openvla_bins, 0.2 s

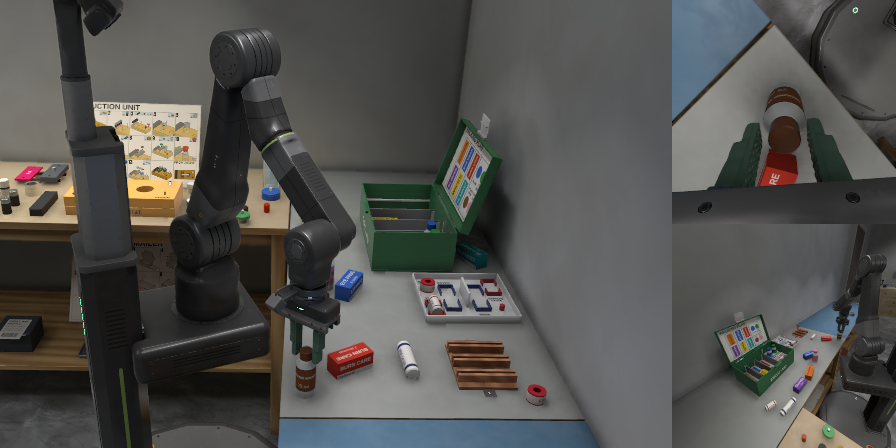R -54 240 1259, -4 91 42, -82 -27 50, 37. Base. Camera 1642, 4 -91 -42

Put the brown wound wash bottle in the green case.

127 128 128 128 128 128 46 128 128 128
